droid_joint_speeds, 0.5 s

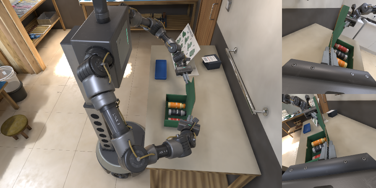R joints 38 44 -62 86 -33 26 38, 518 -146 951, 17 93 -33, 98 -20 -4, 2. L joints 37 49 -71 96 -14 16 47, 509 148 955, 33 -89 -32, -93 -36 4, 2. Torso joints 877. Base. Camera 368 -776 1821, -14 66 -74, 99 15 -5

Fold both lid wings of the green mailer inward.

[-0.75, -0.08, 0.24, 0.80, 1.03, -1.42, 0.00, 1.00, -0.56, -0.15, 0.15, 0.54, 0.84, -1.18, -0.24, 1.00, 0.001, 0.000, 0.000, 0.000]
